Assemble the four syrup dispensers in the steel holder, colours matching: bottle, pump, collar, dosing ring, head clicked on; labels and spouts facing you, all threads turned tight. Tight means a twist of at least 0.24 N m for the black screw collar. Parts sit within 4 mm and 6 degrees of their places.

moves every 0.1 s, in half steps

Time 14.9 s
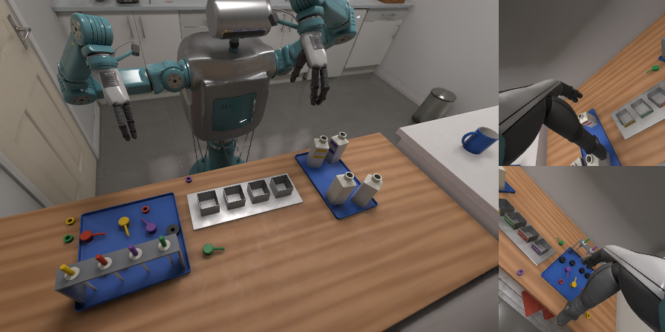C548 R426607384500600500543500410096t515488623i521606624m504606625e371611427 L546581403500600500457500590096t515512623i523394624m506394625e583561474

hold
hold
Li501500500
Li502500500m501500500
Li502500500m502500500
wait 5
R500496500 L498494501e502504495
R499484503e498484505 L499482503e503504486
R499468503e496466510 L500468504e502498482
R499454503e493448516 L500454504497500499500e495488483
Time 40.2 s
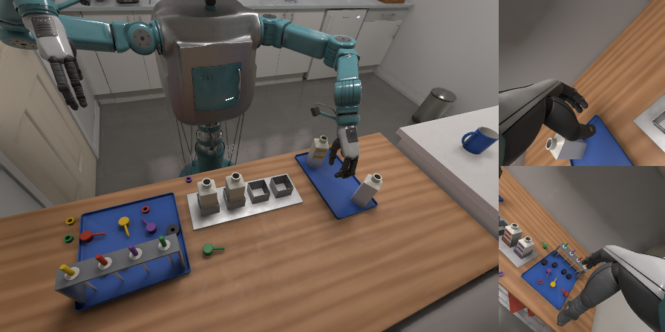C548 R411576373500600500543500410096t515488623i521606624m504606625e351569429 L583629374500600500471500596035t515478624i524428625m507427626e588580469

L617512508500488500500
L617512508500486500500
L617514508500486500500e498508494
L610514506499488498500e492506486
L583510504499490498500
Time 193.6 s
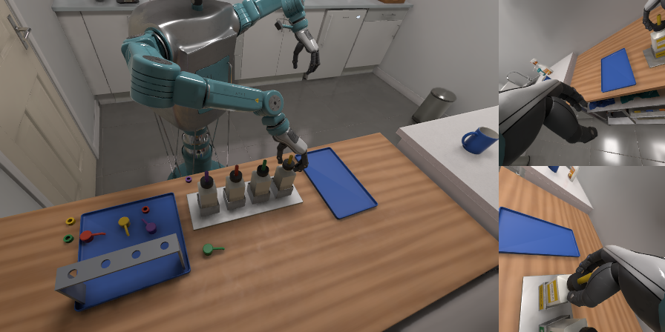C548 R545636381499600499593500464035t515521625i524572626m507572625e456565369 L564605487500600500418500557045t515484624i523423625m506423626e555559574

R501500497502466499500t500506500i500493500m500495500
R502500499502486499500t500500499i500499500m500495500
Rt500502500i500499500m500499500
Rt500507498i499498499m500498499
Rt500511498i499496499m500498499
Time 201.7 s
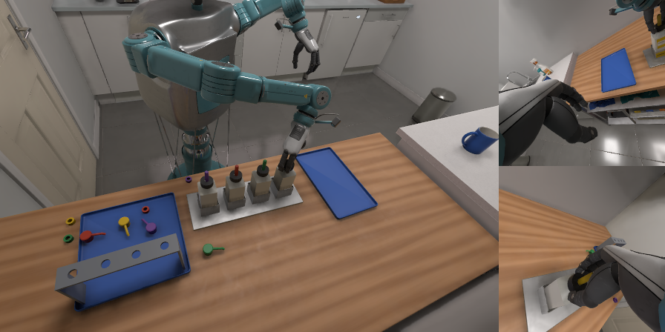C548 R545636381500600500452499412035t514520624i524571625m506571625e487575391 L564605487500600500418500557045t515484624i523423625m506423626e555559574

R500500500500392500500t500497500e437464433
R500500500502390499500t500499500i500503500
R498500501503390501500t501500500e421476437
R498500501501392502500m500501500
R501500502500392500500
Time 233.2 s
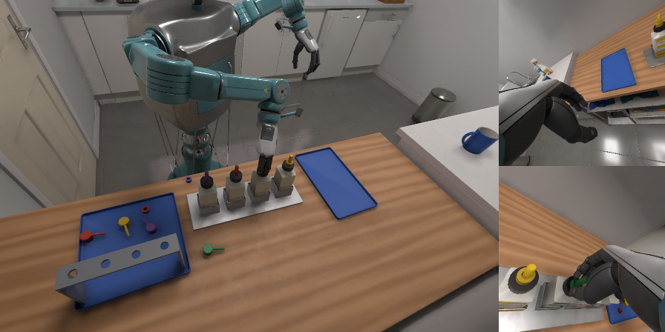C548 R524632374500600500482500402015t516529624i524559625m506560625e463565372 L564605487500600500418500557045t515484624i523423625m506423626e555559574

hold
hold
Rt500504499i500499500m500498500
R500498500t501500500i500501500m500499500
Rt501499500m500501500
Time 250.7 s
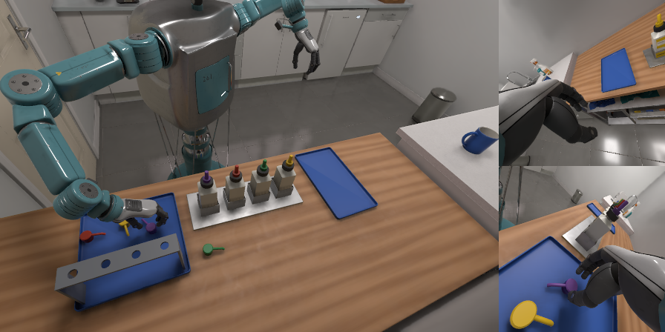C548 R441662337500600500594500534036t515521624i524572625m506572625e380586376 L564605487500600500418500557045t515484624i523423625m506423626e555559574

hold
hold
R500516500
R500532500t500502500i500499500m500498500
R500536500t500505499
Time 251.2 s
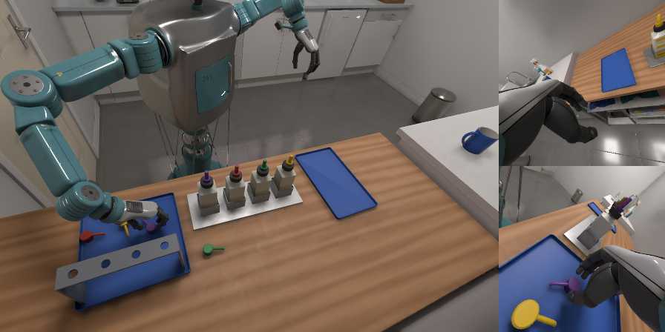C548 R441665337500600500594500534035t515521624i524571625m506572625e381587376 L564605487500600500418500557045t515484624i523423625m506423626e555559574

R500530500t500502500
R500520500t500504500i500496500m500495500
R500512500
Rt500503500i500496500m500495500
Rt500503500i500496500m500495500
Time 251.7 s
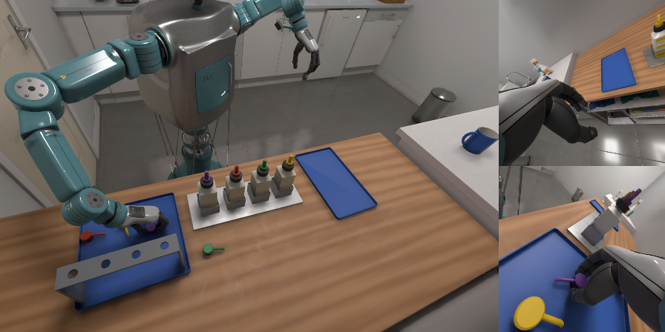C548 R441670337500600500594500534025t515526624i524567625m506566625e383587374 L564605487500600500418500557045t515484624i523423625m506423626e555559574

Rt500503500i500496500m500495500
Rt500499500i500496500m500500499
Ri500498500m500501500
Rt500507499m500496499
R501498502t501514497i499497499m500493498
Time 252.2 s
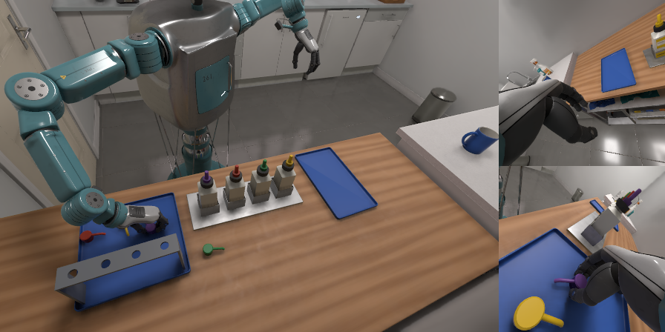C548 R441670337500600500594500534023t515526624i524564625m506564625e383587374 L564605487500600500418500557045t515484624i523423625m506423626e555559574

R503488503t501510498i500498499m500495498
R509470505500504500500t501509498i499497499m500495498
R524438512502516499500t501510498i499495499m499494498
R540410519500524500500t501511497m499493498
R551398525500528500500t501513496i499494498m500492497
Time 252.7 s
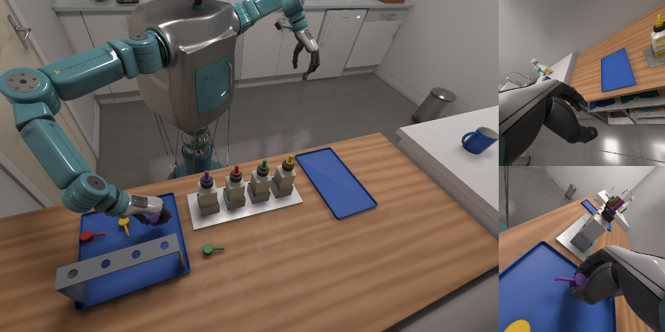C548 R446658339500600500597500525020t516529624i523564625m506563625e378586378 L564605487500600500418500557045t515484624i523423625m506423626e555559574

R557398529500528500500t501514496i499493498m500492497
R560402532502528499500t501516496i499492498m500491497
R563406535502528499500t501517495m499490496e499500498
R569412537502530499500i499491497
R574416540502530499500
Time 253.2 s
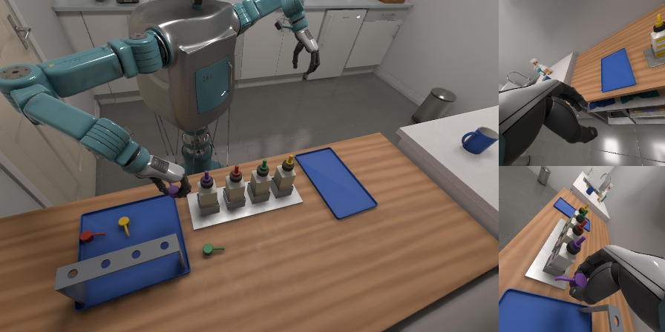C548 R463632348500600500600500499019t516529624i523563625m506562625e376585380 L564605487500600500418500557045t515484624i523423625m506423626e555558574

R577424547502528499500
R577432549500528500500
R560452538500522500500
R538474526502514499500
R524488516
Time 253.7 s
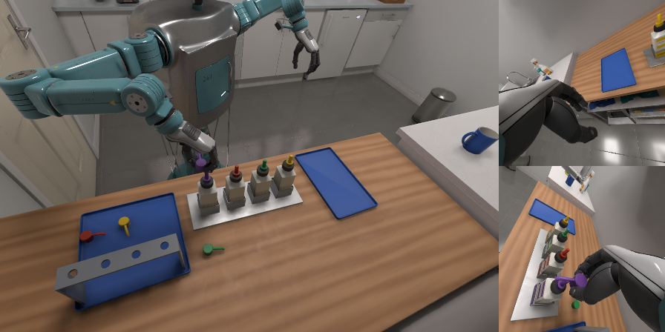C548 R479617358499600500598501478018t516529624i524563625m506562625e386582372 L564605487500600500418500557045t515484624i523423625m506423626e555558574

R517492510
R509496505
R503500503
hold
hold
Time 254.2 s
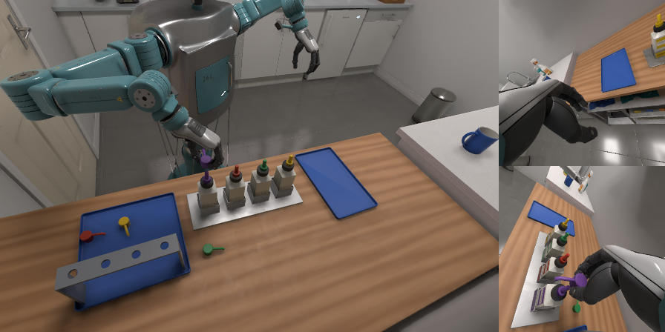C548 R482616360500600500598500478018t516529624i524563625m506562625e388581371 L564605487500600500418500557045t515484624i523423625m506423626e555559574

R499522498499496496500t500521493i499490497m500489495
R499542498496494495500t501528489i498487495m500486493
R497540499t502529488i498486495m500485493
R498526501t503529488
R500520500m499484493
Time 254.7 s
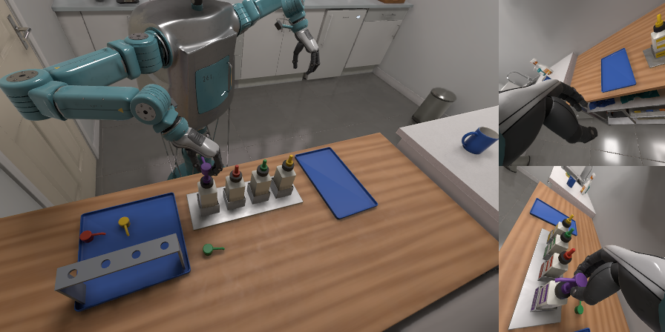C548 R482623360502600498598498480017t514530624i524563625m507562625e386582372 L564605487500600500418500557045t515484624i523423625m506423626e555559574

R500522500
R500526500
R500532500
R500532500
hold
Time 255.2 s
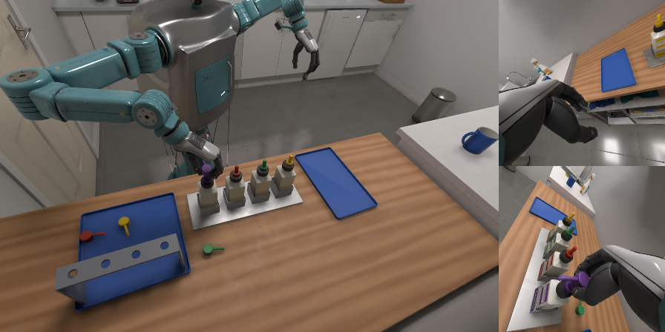C548 R482626359503600498598497480015t512531623i524562625m507560624e385582372 L564605487500600499418500557045t515484624i523423625m506423626e555559574

R496508501
R498498501
R500494500
R500490500
Rt506526491i497488496m499488495
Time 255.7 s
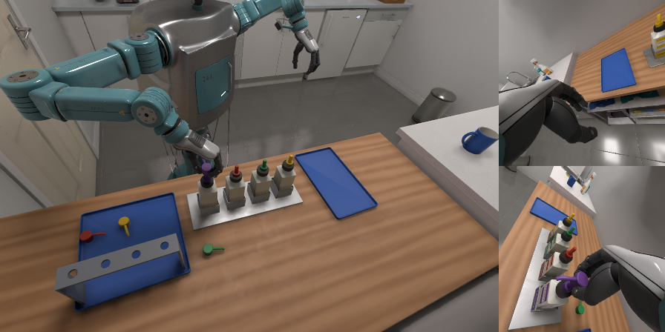C548 R482625360502600498598498480016t512531623i525563625m507560624e386582372 L564605487500600500418500557045t515484624i523423625m506423626e555559574

Rt504520494i498490497m499491496
hold
hold
R501506502
R501514502t504525491i497487496m500489495
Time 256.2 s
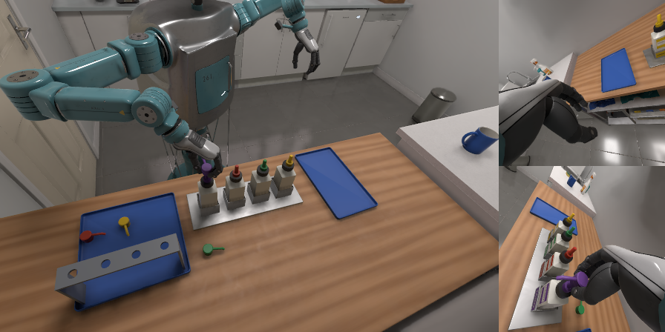C548 R482625360502600498598498480016t513530624i525563625m506560625e386582372 L564605487500600500418500557045t515484624i523423625m506423626e555559574

R498518501t504526491m500488495
R498522501t505530488i497485495m499486494
R499528503t506533486i497483494m499485493
R499532503t507536483i497482493m499483491
R499530503t509536483
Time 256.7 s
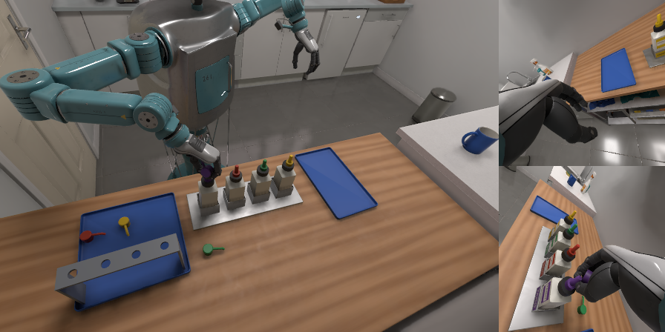C548 R482629360503600498598497480000t512543620i523557623m506551621e385583373 L564605487500600500418500557045t515484624i523423625m506423626e555559574

R498512501t507523489i497484493m499490495
R498492501501498502500t507523489i497487495
R498476501t507523488i497486495m499489495
R501472502t507524487i498484494m500488494
R500478504t505519489m501486493
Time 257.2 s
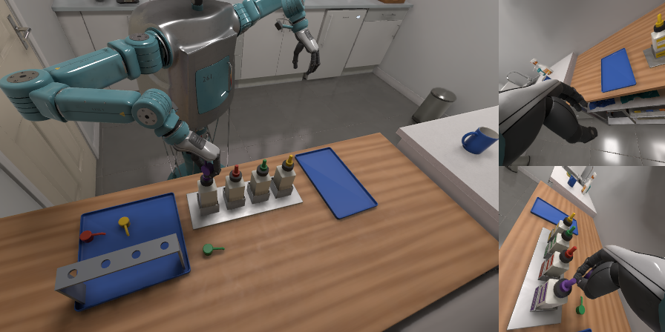C548 R482625360502600499598498481000t516551618i524554623m505549621e386582372 L564605487500600500418500557045t515484624i523423625m506423626e555559574

R499490503t503517491m501488494
Rt502518490i496486494m500488494
Rt501516492i496488495m499489495
Rt500511496i496491497m500492497
Rt498505498i497495498m500495498
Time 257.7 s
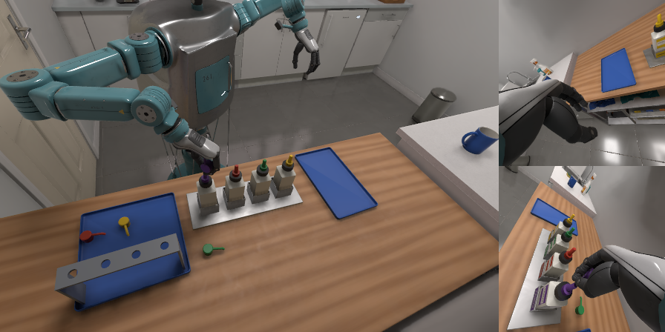C548 R482624360502600499598498481000t517549620i525553624m507548623e386582372 L564605487500600500418500557045t515484624i523423625m506423626e555559574

Rt497503499i497494498m499496498
Rt497504499
R500504500t497505499m499495498
R500512500t498509496i497491496m499493496
R500522500500502500500t498512494i497488495m499491495
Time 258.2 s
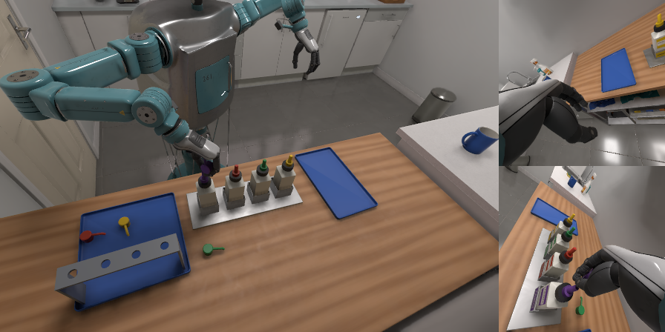C548 R482625360502600499598498481000t516550620i523554625m505548623e386582372 L564605487500600500418500557045t515484624i523423625m506423626e555559574

R498526501t498509496i498490496m500492496
R496528500t498511495i497488495m500491495
R495530498t498513493i496487494m499489493
R493532498t498516490i496485493m498487492
R491528499t498519488i496482492m498485491
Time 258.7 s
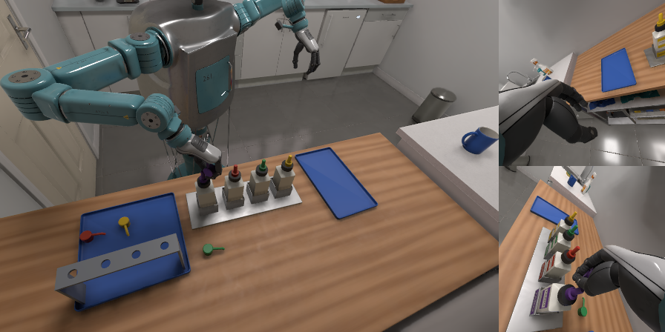C548 R483629360502600498598497481000t517552619i525554625m506548623e386583372 L564606487500600499418500557045t515484624i523423625m506423626e555558574

R490522496t503521486m498486492
R491504493
R490488491t504521487i497481491
R493474494
R497472497
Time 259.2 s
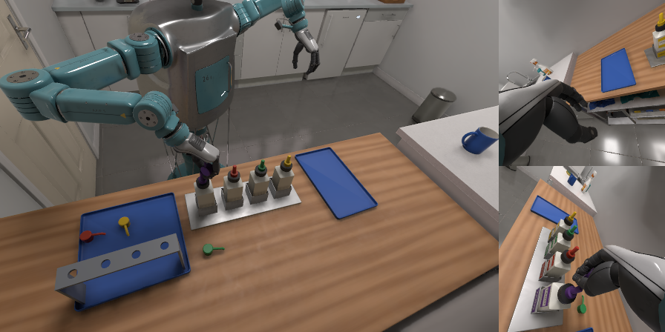C548 R482627360501600498598498480000t516552619i523554625m506547622e385582372 L564605487500600500418500557045t515484624i523423625m506423626e555559574

R500478500t503519489i496484492m499489494
R502488499t502513494i497488495m499492497
Rt501506497i499490496m500496498
R500498500t502505498i502489496m501497499
hold
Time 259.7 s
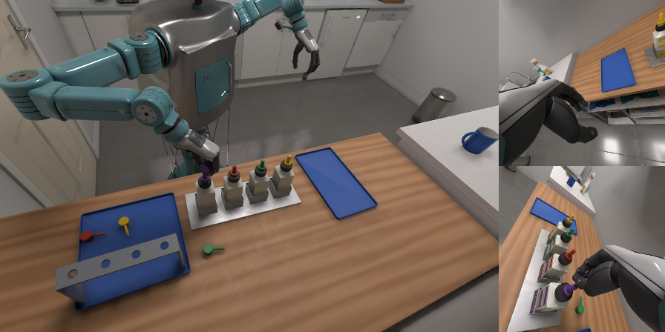C548 R482624360502600499598498480000t517550620i524554625m505548623e386582372 L564605487500600500418500557045t515484624i523423625m506423626e555559574

hold
Ri497492497
R500498500 L492500484
R500490500 L474500446
R499482498 L459500413
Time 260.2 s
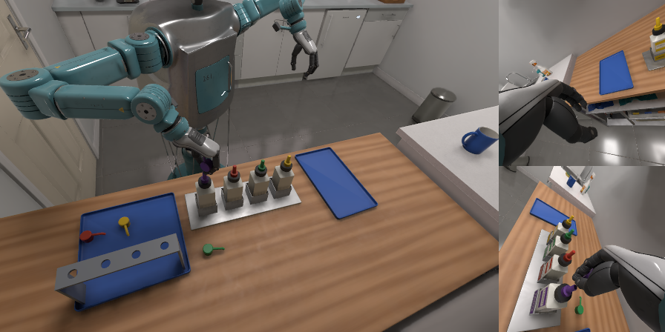C548 R482623360502600498598498480000t517550620i524554625m506548623e386582372 L560605479500600500418500557045t515484624i523423625m506423626e557555568

R496476495 L451502399e518436377
R492472497t500507497 L450500400e506442375
R490470497 L450500401e498456376
R492474497 L450500401e490468377
L448500400e483476382
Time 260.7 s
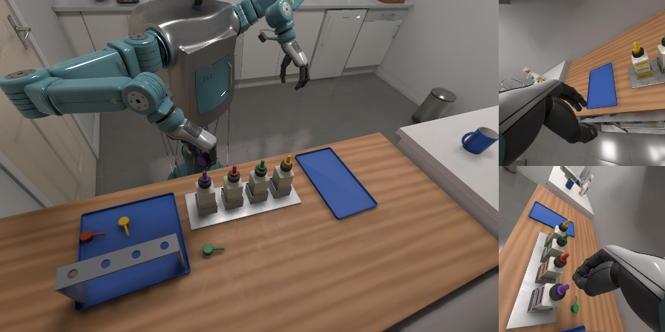C548 R480616359502600498598498480000t517550620i524554625m506548623e385582373 L547605452500600500418500557045t515484624i523423625m506423626e558541535

L447500403e476484385
L444502406e469492390
L444502413495506498500e468496407
L446504424484522491500e476500440
L447502437473536487500
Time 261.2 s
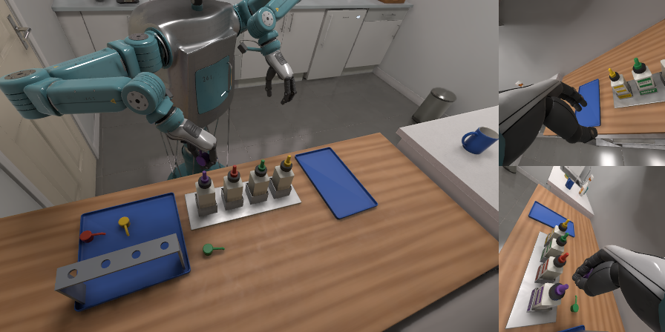C548 R480616359502600499598498480000t517550620i524554625m506548623e385582373 L534606431503600496422505562045t515484624i523423625m506423626e550539509

L448502445471542486500
L447504448471542486500
L444506447471542486500
L444504447471542486500e500522472
L445506449471542486500e502526471
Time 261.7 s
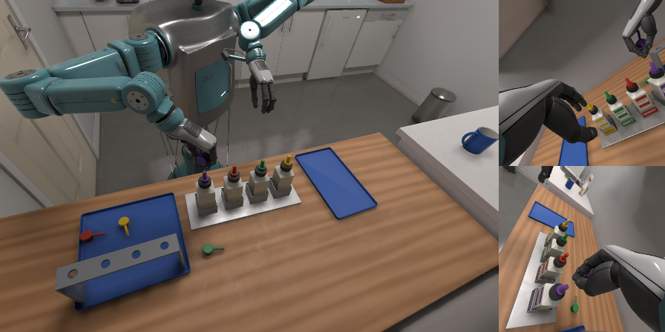C548 R480616359502600499598498480000t517550620i524554625m506548623e385582373 L519607415509594467453533582046t515484624i523423625m506423626e550543502

L445506449469542487500e505538468
R500500500 L443506449469540487500
L445506449471540486500
L444506447470542484500
L454504456473536487500e505550474
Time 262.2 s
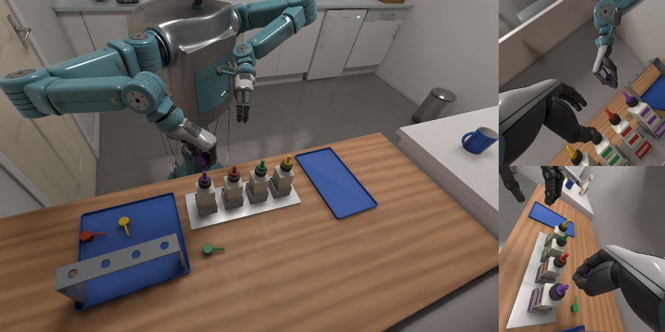C548 R480616359502600499598498480000t517550620i524554625m506548623e385581373 L504608400503581441491559580046t515484624i523423625m506423626e551556493

L475502475484520493500e501526487
Le501506497
L500500500500500500500
hold
hold
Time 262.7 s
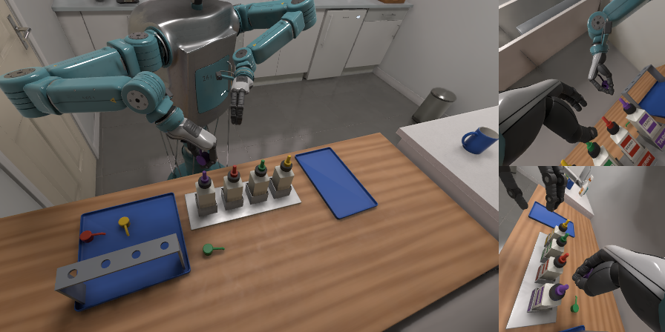C548 R480616359502600499598498480000t517550620i524554625m506548623e385581373 L500608397500577436500564577046t515484624i523423625m506423626e551559491

R466508475487510505500e477510513
R431514450474518510500e454514531
R416522441468522513500e448512538
R420532444467524513500e453512538
R430552448465522516500t500509496i497490496m500496498e462506534
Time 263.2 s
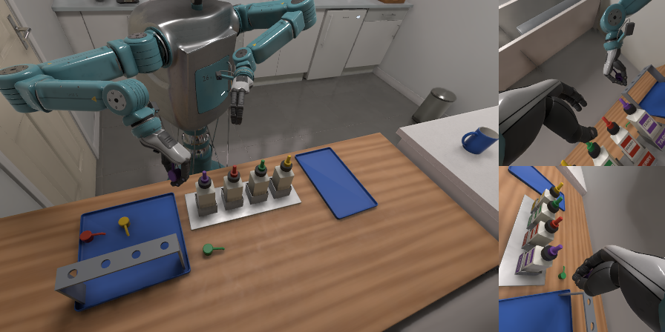C548 R462622345490596475593500463000t517550620i524554625m506548623e375584380 L500608397500577436500564577046t515484624i523423625m506423626e551559491

R439568455466518518500t501512494i497488495m500494497e472504526
R454584465471514518500t501515492i497486494m499492496
R466596473472512517500t502519490i496485493m499491495
R472604479474510517500t502521487i495484492m499489494
R476604482474510517500t504523485i495483492m501488493
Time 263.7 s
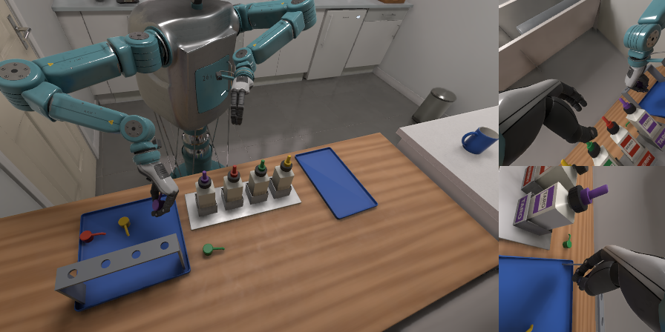C548 R450646336471584454588504452000t515553619i524551624m504546623e373584382 L501608397500577436500564577046t515484624i523423625m506423626e551559491

R478604483474510517500
R481600484476508516500t504521487
R487580488485506510500i498481491
R495556493491502506500
R499534498m500488493
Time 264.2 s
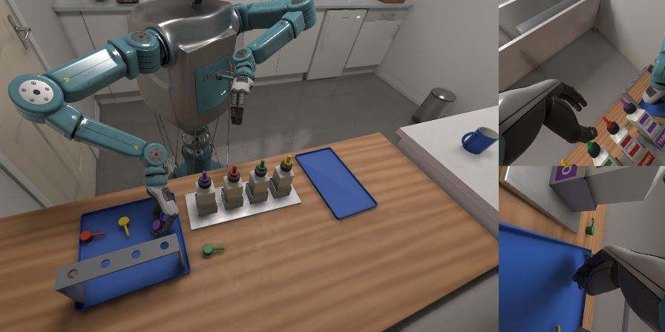C548 R446667333460573444584505447000t515553619i523553625m505546623e385586373 L501608397500577436500564577046t515484624i523423625m506423626e551559491

R500520500t503515492i498487494m500492495
R500508500t501505498i499496499m500497499
Rt499500500i499501500m499500500
Rt499499500i498501500m499501500
Rt499498500i499501499m500502500
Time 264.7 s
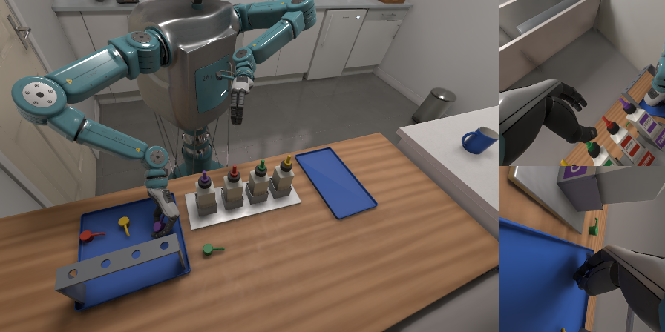C548 R446669333460573444584505447000t516553619i523557626m505548623e387587372 L501608397500577436500564577046t515484624i523423625m506423626e551559491

R500500500t499497500i499501499m500503500
Rt499491502i499503499m499508501
Rt499483505i500503500m500512502
Rt498478506i501502500m500514503
Rt499487504m502507502
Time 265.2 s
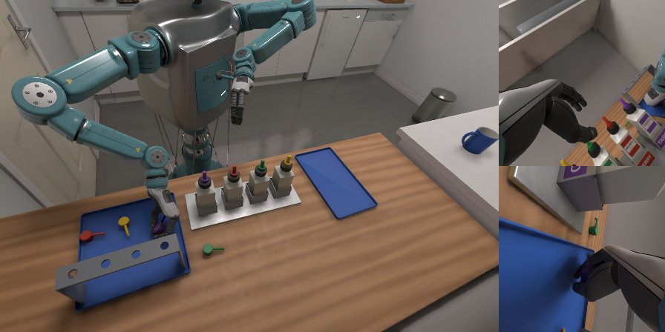C548 R446669333460573444584505447009t515536623i523560625m505560624e387587372 L501608397500577436500564577046t515484624i523423625m506423626e551559491

Rt500493502i501502500m502503501
hold
Rt500496501i500503500m501503500
hold
Rm500502500
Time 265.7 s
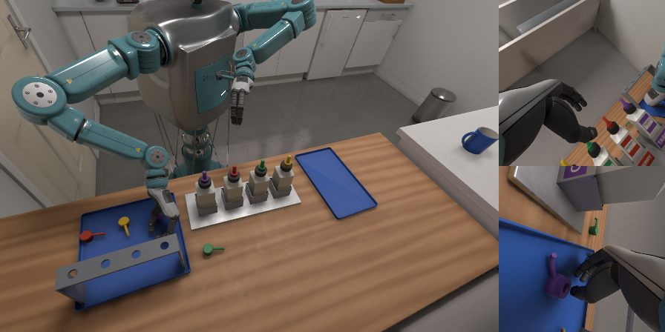C548 R446669333460573444584505447018t515530624i524563625m507564625e387587372 L501608397500577436500564577046t515484624i523423625m506423626e551559491

hold
Rt501498500i500502500m500502500
hold
hold
Rt500499500
Rt500498500i500502500m500502500
hold
hold
hold
Rt500498500i500502500m500502500
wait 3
Rt500497500i500502500m500502500
Ri500503500
Rm500502500
hold
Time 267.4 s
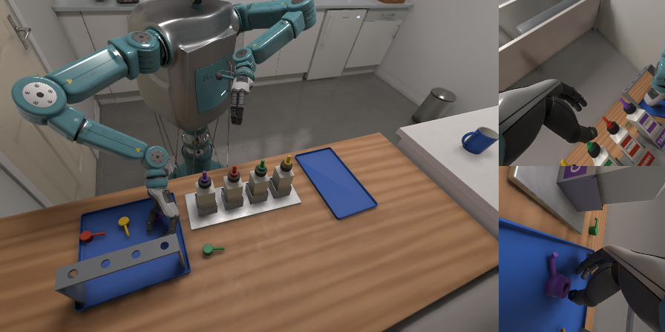C548 R446669333460573444584505447034t515522624i524572626m507572625e387587372 L501608397500577436500564577046t515484624i523423625m506423626e551559491

hold
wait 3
R500486500
R503468501
R521440511
R539424517
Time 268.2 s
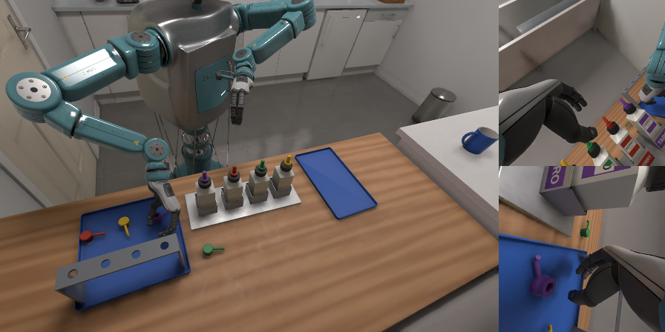C548 R449660334460573444584505447034t515522624i524572626m507572625e384586373 L500608397500577436500564577046t515484624i523423625m506423626e551559491

R531446513
hold
hold
L500500500
R500500500
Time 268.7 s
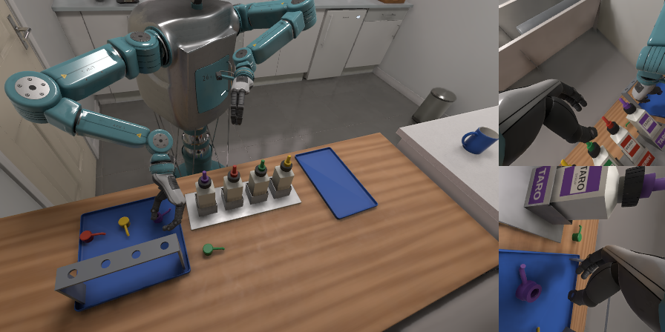C548 R452655336460573444584505447034t515522624i524572626m507572625e385585373 L501608397500577436500564577046t515484624i523423625m506423626e551559491

hold
Rt500499500i500502500
Rt500492501i499510502m499492496
Rt500480501i496522501m498476477
Rt500472500i495528499m499475462
Rt500474497i494522496m501484462
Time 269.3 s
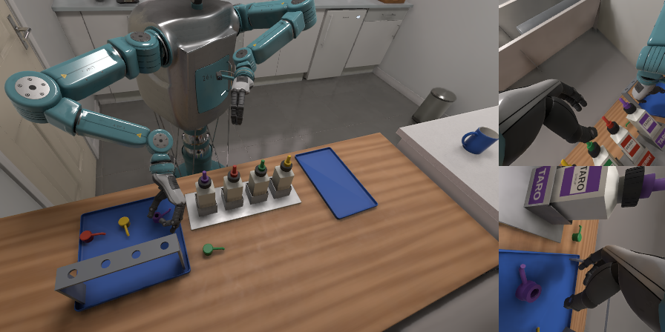C548 R452655336460573444584505447052t515504626i520594627m505549602e385585373 L501608397500577436500564577046t515484624i523423625m506423626e551559491

Ri495512497m501494476
hold
Rm501499494
Rm500500495
hold
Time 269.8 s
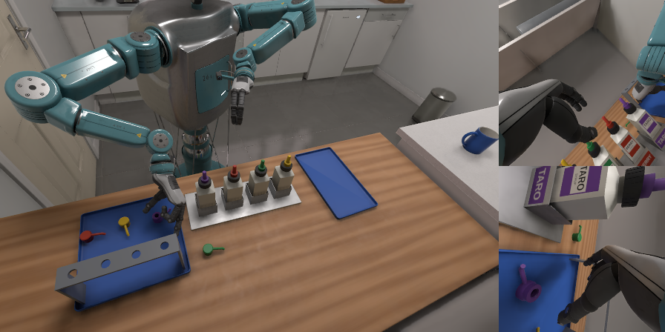C548 R452655336460573444584505447071t515488623i516606624m506543576e385585373 L501608397500577436500564577046t515484624i523423625m506423626e551559491

B501500495
B504499482
B507499465
B510498450
B512498440
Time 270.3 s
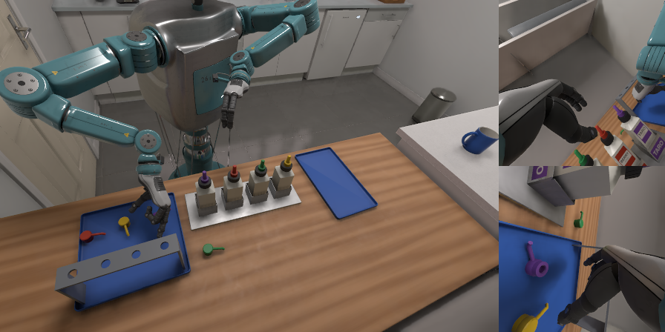C548 R438655334455573448579505439071t515488623i516606624m506543574e375585378 L493608390494577436507564576046t515484624i523423625m506423626e553559479

B513498436
B512498436
B511497442
B509498452
B507499467
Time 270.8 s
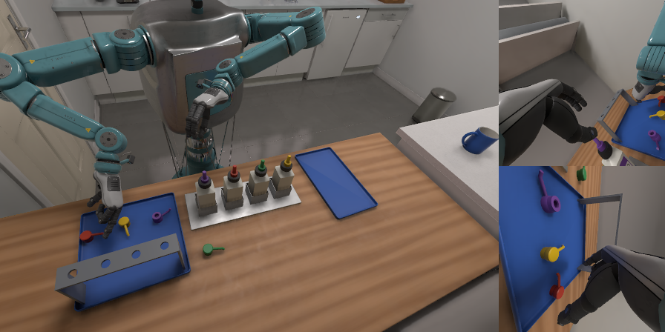C548 R406655335445573460563505423071t515488623i516606624m506543574e355585392 L472608377480577439524564573046t515484624i523423625m506423626e550559451

B503500484
hold
hold
hold
hold
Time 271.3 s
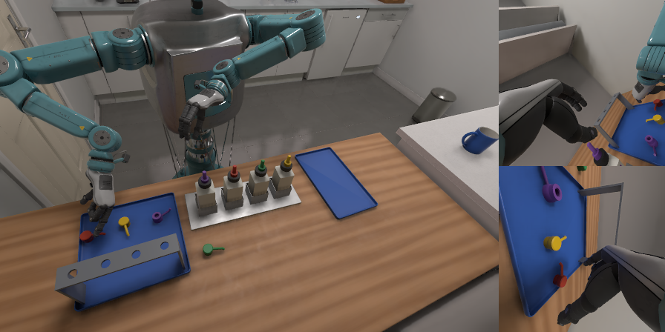C548 R403655336443573461561505421071t515488623i516606624m506543574e353585394 L470608377478577440526564572046t515484624i523423625m506423626e550559448

hold
hold
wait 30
R527502515500488500500t500510502i499491502
R554504528497476499500t500516502i499485502
R565504534497470499500t501517501i500484501
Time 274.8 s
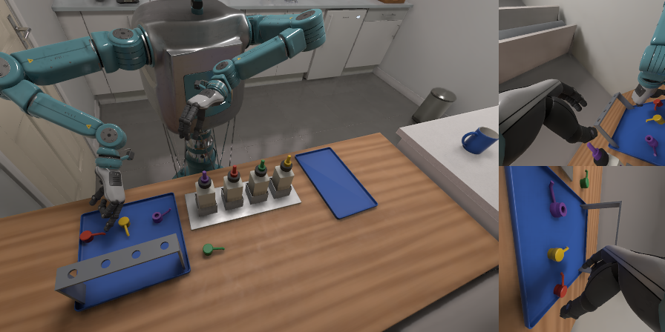C548 R410655339448573454569504428054t515499624i515594626m506543574e354586393 L470608377478577440526564572046t515484624i523423625m506423626e550559448

R565504534497472499500t500513500i500489500
R564504533497472499500t500512500i500490500
R564504533497470499500t500513500i500489500
R564506533497470499500t500512500i500489500
R564506533497472499500t500503500i500495500
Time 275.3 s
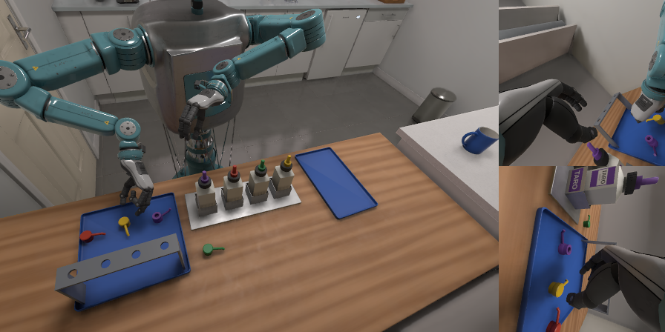C548 R428657348463571441586502449027t515518624i515577626m506543574e359588387 L470608377478577440526564572046t515484624i523423625m506423626e550559448

R564504533497472499500t500502500i500495500
R562504531497472497500t500502500
R556508527499474496500t500500499
R547514522499476498500t501506499i501492499m500500499e528506478
R534518510t500501500i500497500m501500500e528506478
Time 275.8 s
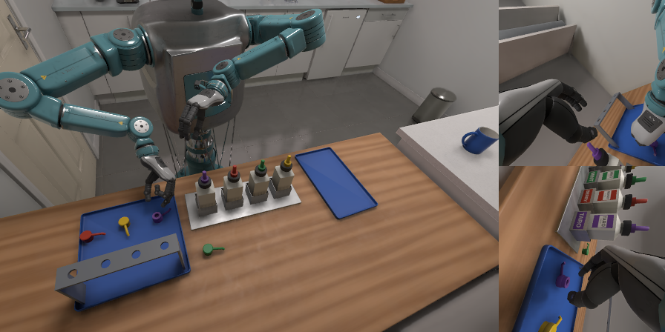C548 R444659355479571432595500470020t515521624i516570625m506543573e366591381 L470608377478577440526564572046t515484624i523423625m506423626e550559447

R522520500500494500500t500507500i500493499m500500499
R509518496t500499501i500503500m500500501
R500510496500500500500i500503500
R499504496
hold
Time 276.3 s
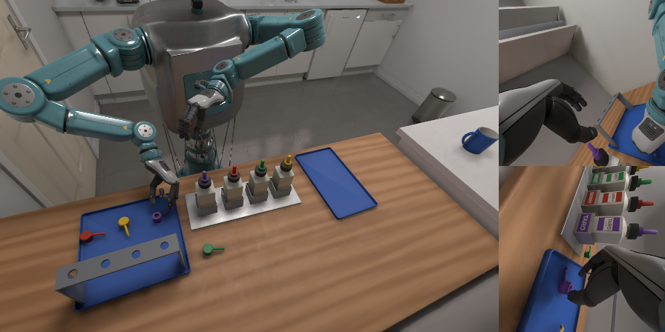C548 R445662354480571432596500471021t515521625i516572625m506543574e369592379 L470608377478577440526564572046t515484624i523423625m506423626e550559448

hold
hold
R496510491
R492522480
R492528473
R492526475
